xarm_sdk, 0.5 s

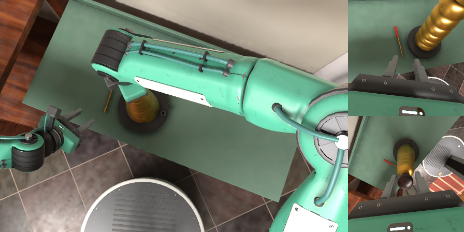R 541 11 340, 0 0 -100, -87 -50 -1, 43. L 473 165 156, 53 -35 -77, -56 -83 0, 38. Base. Camera 368 -99 1081, 14 1 -99, 9 -100 1
right.set_servo_cartesian([540.9, 11.3, 340.3, -179.7, 0.2, -60.1])
right.set_gripper_position(334)
left.set_servo_cartesian([473.4, 165.0, 156.1, -179.7, -39.9, -34.0])
left.set_gripper_position(294)
base.move(0.0, 0.0, 0.0)

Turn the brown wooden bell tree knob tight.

right.set_servo_cartesian([541.8, 11.3, 340.1, -179.8, 0.2, 0.9])
